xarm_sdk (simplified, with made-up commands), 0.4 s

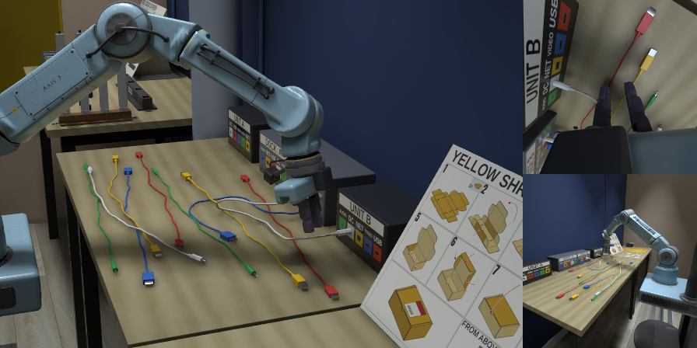R 651 -284 91, 14 -20 -97, -81 -58 1, 19. Base. Camera 126 -1444 608, 32 89 -32, 94 -34 0
arm.set_servo_cartesian([650.7, -284.2, 91.3, 179.7, -14.4, -54.3])
arm.set_gripper_position(230)
base.move(0.0, 0.0, 0.0)

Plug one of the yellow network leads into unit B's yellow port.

arm.set_servo_cartesian([623.7, -304.9, 84.7, 179.7, -15.0, -71.2])
arm.set_gripper_position(264)
